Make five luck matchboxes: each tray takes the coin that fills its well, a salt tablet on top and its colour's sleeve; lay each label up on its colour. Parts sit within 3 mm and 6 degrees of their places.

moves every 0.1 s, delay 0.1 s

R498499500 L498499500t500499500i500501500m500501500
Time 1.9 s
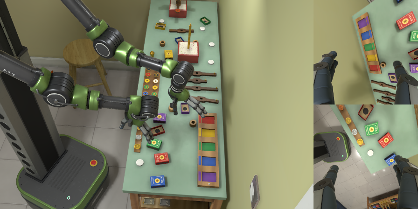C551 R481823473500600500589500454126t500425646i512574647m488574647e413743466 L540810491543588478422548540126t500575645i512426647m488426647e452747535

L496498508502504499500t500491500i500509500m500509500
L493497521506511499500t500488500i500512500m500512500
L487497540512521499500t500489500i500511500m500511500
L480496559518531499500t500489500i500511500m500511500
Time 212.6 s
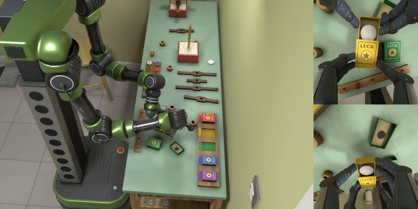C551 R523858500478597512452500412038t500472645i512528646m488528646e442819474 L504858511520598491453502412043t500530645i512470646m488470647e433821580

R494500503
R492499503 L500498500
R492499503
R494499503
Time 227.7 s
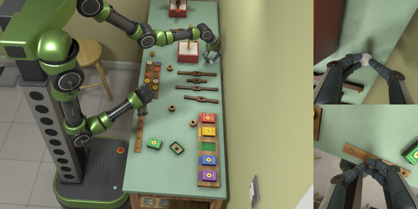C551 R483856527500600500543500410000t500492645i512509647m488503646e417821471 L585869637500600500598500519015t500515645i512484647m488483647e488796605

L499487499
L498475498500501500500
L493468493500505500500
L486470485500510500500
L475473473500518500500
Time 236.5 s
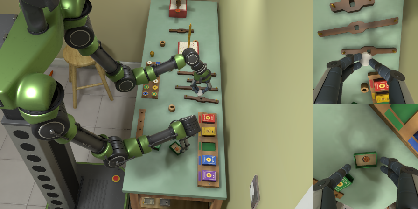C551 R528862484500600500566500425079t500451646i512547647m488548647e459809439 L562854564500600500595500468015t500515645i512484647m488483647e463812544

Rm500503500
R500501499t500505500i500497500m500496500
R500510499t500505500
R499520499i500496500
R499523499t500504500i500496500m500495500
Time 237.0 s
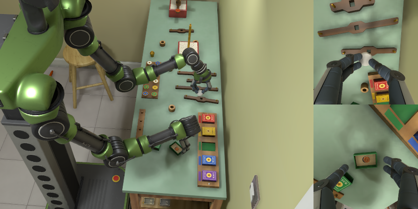C551 R529864484500600500566500425078t500452646i512548647m488548647e460809439 L562854564500600500595500468015t500515645i512484647m488483647e463812544

R499519499i500496500
R499511500t500503500i500498500m500498500
Ri500498500m500498500
Rt500503500i500498500m500497500
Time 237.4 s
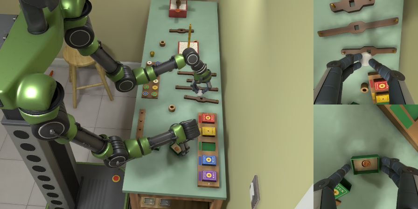C551 R528870484500600500566500425072t500455646i512544647m488544647e460809439 L562854564500600500595500468015t500515645i512484647m488483647e463812544

R499500499t500501500i500500499m500499500
Ri500499500
Rt500499500
Rt500504500i500496500m500496500
Rt500505500i500495500m500495500
Ri500495500
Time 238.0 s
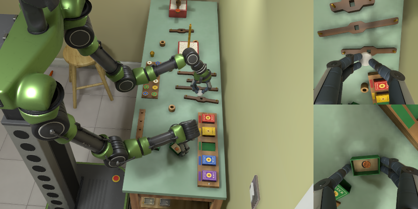C551 R528870484500600500566500425064t500459646i512541647m488540647e460809439 L562854564500600500595500468015t500515645i512484647m488483647e463812544

Rt500505500i500495500m500495500
Rt500500499i500495500m500499500
Rt500503500i500498500m500498500
Rt500507499i500496499m500495499
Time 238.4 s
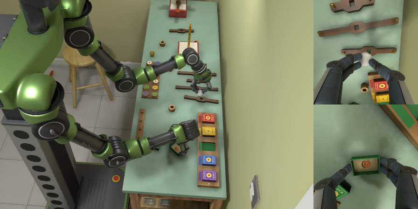C551 R528870484500600500566500425061t500460645i512538647m488539647e460809439 L562854564500600500595500468015t500515645i512484647m488483647e463812544

Rt500512499i500494499m500493499
Ri500493499m500492499
Rt500511498i500492499m500491499
Ri500491499
hold
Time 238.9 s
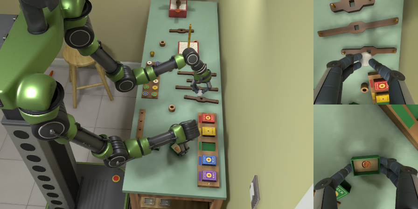C551 R528870484500600500566500425059t500463645i512538647m488538647e460809439 L562854564500600500595500468015t500515645i512484647m488483647e463812544

hold
R499495499
R499490499
R499483499
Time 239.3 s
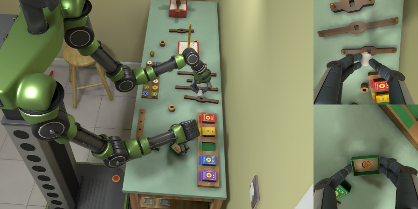C551 R529869484500600500566500425058t500463645i512538647m488538647e460809439 L562854564500600500595500468015t500515645i512484647m488483647e463812544

R499478499
R499478499
R499480499
R499481499
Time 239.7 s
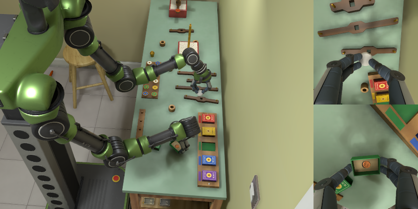C551 R528863484500600500566500425058t500463645i512538647m488538647e459809439 L562854564500600500595500468015t500515645i512484647m488483647e463812544

R499481500499500499500
R498485500494500492500
R497491501487499485500
R496496502482500479500
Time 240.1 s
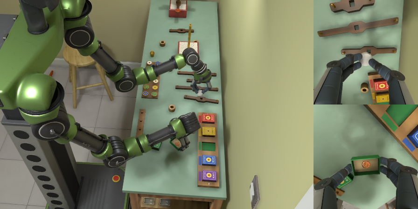C551 R529858484506600495566492425058t500463645i512538647m488538647e457810440 L562855563500600500595500468015t500515645i512484647m488483647e463812544

R496498502479500476500
R496499502479500475500
R497499501481500477500
R497500501484500480500
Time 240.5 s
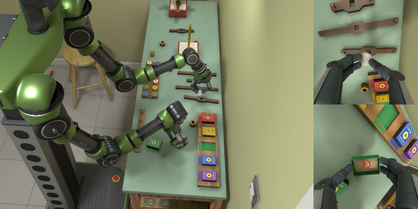C551 R528858484530591473560460431058t500463645i512538647m488538647e449813442 L562854564500600500595500468015t500515645i512484647m488483647e463812544

R498499500487500484500
R498500500491500489500
R499499499496500495500
R500499499504500505500
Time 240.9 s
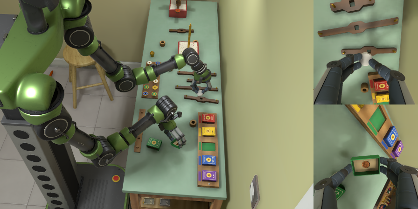C551 R528858484543583463553444436058t500463645i512538647m488538647e445814443 L562854564500600500595500468015t500515645i512484647m488483647e463812544

R501499498513500514500
R502498497520500522500
R502497497523500527500
R502497496525500529500
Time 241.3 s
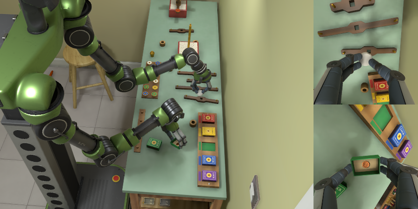C551 R528858484526594477561466429058t500463645i512538647m488538647e450812442 L562854564500600500595500468015t500515645i512484647m488483647e463812544

R502497496525499528500
R501497497519500521500
hold
R500498499
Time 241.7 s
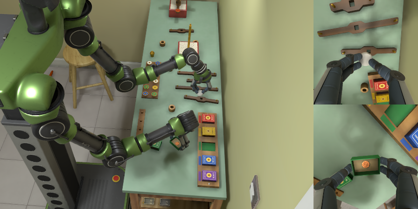C551 R529858484501600500566499425058t500463645i512538647m488538647e459809439 L562855563500600500595500468015t500515645i512484647m488483647e463812544

hold
hold
hold
R499504499
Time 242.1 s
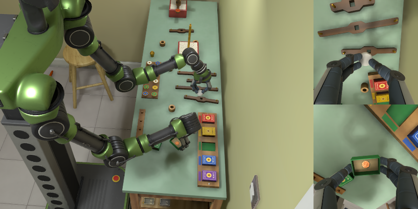C551 R528858484500600500566500425058t500463645i512538647m488538647e460809439 L562854564500600500595500468015t500515645i512484647m488483647e463812544

R499509499
R499512499
R499512499
R499509499
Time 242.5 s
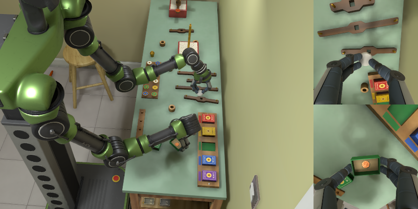C551 R529861484500600500566500425058t500463645i512538647m488538647e460809439 L562854564500600500595500468015t500515645i512484647m488483647e463812544

hold
hold
hold
hold
R499509500500499500500
